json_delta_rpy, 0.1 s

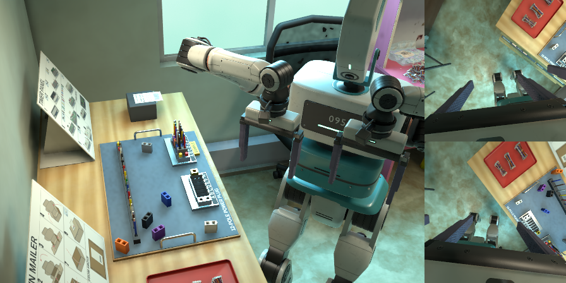R 356 -112 289, 0 0 -100, 0 -100 0, 128. L 350 130 314, 0 0 -100, 0 -100 0, 128. Base. Camera 1253 233 1035, -71 -40 -58, -51 86 2

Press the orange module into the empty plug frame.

{"right": {"position": {"x": 2.7, "y": -3.6, "z": -2.0}, "rotation": {"roll": 0.0, "pitch": 0.0, "yaw": -0.5}, "grip": 0.69}}
